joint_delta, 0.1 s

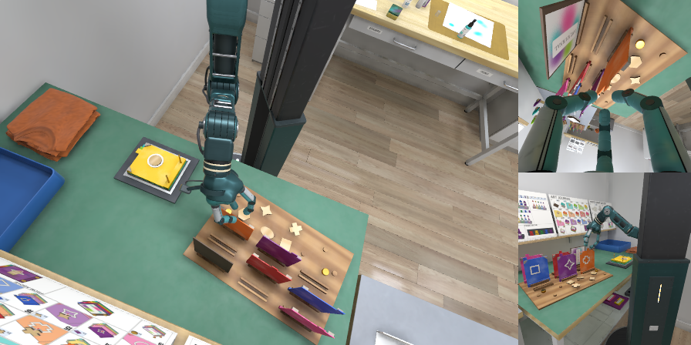R joints -76 -3 131 -2 -81 -138, 116 367 196, -32 34 -88, -73 -69 0, 27, tips 0 -22 152, 19 11 152, -19 11 153. Torso joints 836. Base. Camera 215 558 863, -25 -39 -89, -95 26 15

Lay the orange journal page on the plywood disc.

R502487477501536500501t500500500i500500500m500500500 B500500500
